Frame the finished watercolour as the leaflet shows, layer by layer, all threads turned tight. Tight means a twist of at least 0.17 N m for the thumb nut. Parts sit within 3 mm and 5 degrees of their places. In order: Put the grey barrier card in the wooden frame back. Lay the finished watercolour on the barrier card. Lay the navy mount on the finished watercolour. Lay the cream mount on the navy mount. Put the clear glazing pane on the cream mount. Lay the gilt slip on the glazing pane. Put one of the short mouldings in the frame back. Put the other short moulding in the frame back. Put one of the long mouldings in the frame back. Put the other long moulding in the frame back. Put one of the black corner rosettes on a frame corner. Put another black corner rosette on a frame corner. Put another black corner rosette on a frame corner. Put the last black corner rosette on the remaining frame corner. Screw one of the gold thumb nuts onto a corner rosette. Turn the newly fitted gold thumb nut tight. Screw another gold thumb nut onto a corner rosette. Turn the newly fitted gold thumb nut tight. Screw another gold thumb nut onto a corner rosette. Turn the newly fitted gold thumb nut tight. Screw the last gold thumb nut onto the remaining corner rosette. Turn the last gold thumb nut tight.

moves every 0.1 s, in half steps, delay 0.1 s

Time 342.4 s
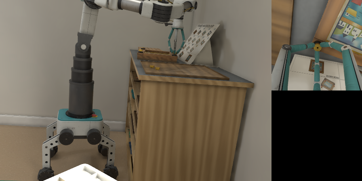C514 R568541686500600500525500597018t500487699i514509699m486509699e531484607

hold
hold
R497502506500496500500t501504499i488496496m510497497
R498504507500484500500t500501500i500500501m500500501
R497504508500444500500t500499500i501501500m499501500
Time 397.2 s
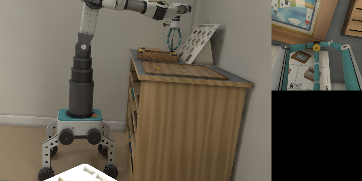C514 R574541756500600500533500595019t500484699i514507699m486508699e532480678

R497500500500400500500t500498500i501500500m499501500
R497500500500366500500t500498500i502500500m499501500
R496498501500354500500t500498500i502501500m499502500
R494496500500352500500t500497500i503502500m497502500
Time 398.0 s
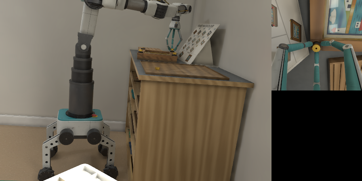C514 R574541756500600500411500546030t500479699i518510699m481511700e533478677

R497498500500350500500
R497498500500350500500
R499498499500350500500
R497498500500350500500
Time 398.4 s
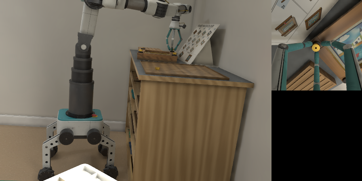C514 R574542756500600500408500462031t500478699i519511699m481511700e533476676

R497498500501350499500
R499498501501350499500
R500498500500350500500
R500498500500350500500
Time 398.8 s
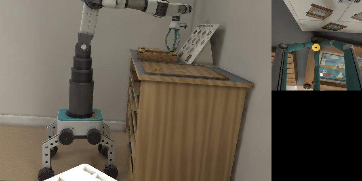C514 R574542756500600500470500405031t500478699i519511699m481511700e533475676

R499498501500350500500e498502507
R499498501500350500500
R499498501500350500500
R497498503499350499500
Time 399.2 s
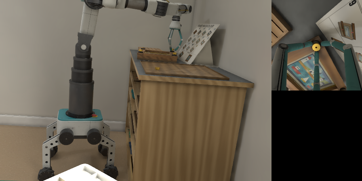C514 R574542756500600500553500415031t500478699i519511699m481511700e533475676

R497498503500350500500
R497498503500350500500
R497498503500350500500
R497498503500350500500
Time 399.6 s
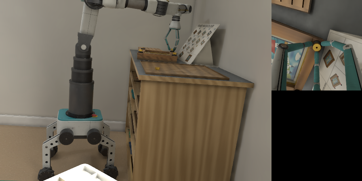C514 R574542756500600500599500486031t500478699i519511699m481511700e533474676

R497496503500358500500
R499496501500398500500
hold
R497498500500482500500
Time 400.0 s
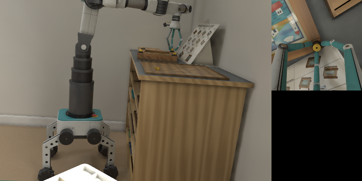C514 R574541756500600500582500557031t500478699i519511699m481511700e533473676

hold
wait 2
Rt500504500i496498500m505498500
hold
Rt500504500i496498500m505497500
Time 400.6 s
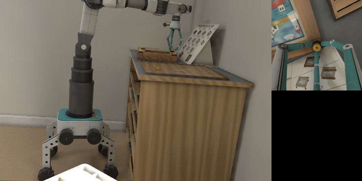C514 R574541756500600500580500560029t500479699i518510699m482510700e533473676

Rt500504500i496498500m504497500
Rt500504500i500501500m504497500
Rt500501500i497499499m503498499
Rt500505498i491495497m509495496
Rt500508497i487492496m512493495
R497498503500526500500i488493496
R497498500500572500500i489494496m511494496
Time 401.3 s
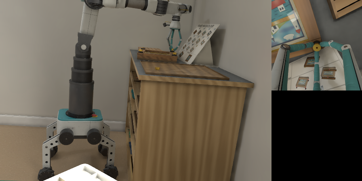C514 R574541756500600500580500560020t500484699i515508699m487508699e533473676

R497498500500616500500i489495496
R497498500500640500500
R497498500500648500500i488496496m510493496e497510506
R499498499500650500500t500509497i486495495m512492495
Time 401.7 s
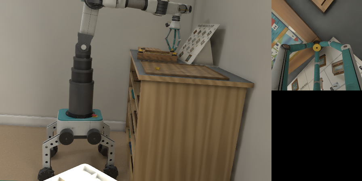C514 R574542756500600500599500511019t500484699i515507699m487508699e533473676

R499498499499652499500t500510497i485494495m513491495
R497498497499652499500t500511496i484494494m515490494
R496498498499652499500
R496498498500652500500
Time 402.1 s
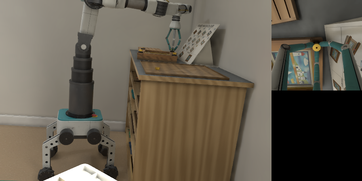C514 R574542756500600500572500431019t500484699i515507699m487507699e533475676

R496498498500652500500
R496498498500650500500
R496498498500650500500
R496496498500650500500
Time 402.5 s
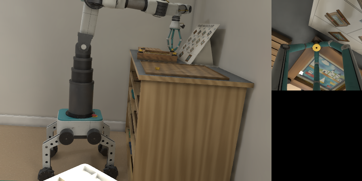C514 R574542756500600500493500400019t500483699i515507699m487507699e533475676

R496496498500652500500e498512504
R494496500499652499500i485496495m515492494
R494498500499652499500
R494496500500650500500
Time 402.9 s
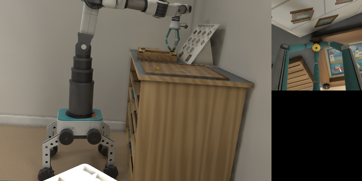C514 R574542756500600500419500441019t500483699i514507699m487507699e533477676

R494496500500650500500
R496496501500650500500
R496496501500652500500
R496496501500652500500
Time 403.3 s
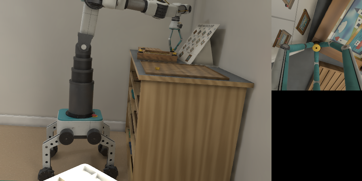C514 R574542756500600500403500524019t500484698i514508699m486507699e533478676

R496496501500652500500
R496496501500650500500
R496496501500650500500
R497496500500650500500i486494496
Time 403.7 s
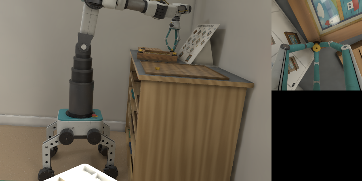C514 R574542756500600500457500590019t500484698i513508699m486507699e533478677

R499496501500626500500e494510511
R499496501500580500500
Rt500508498i488494496m514492495
Rt500506499i490496497m512493496
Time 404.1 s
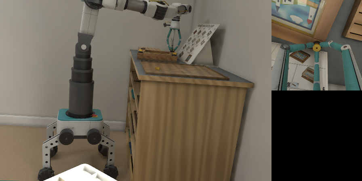C514 R574542756500600500529500596019t500484698i514508699m487508699e532480678

hold
Rt500507498
Rt500505498i492497497m509495496
R496496501500496500500t500502499i497499499m503498499
R496496501500486500500t500499500i501500500m499500500
R496496501500444500500t500499500i501501500m499501500
